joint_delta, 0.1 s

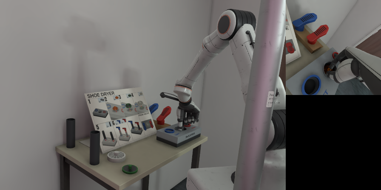R joints -6 28 108 -68 35 86, 686 -11 63, 0 0 -100, 77 -64 0, 0, tips 32 51 178, 32 83 177, 8 62 106, -14 57 94, -30 54 88. Torso joints 465. Camera -451 497 481, 96 -22 -19, -22 -97 6

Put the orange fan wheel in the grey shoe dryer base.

R500500500500500500503t501498499i500502500m500500500r500500500l501500500
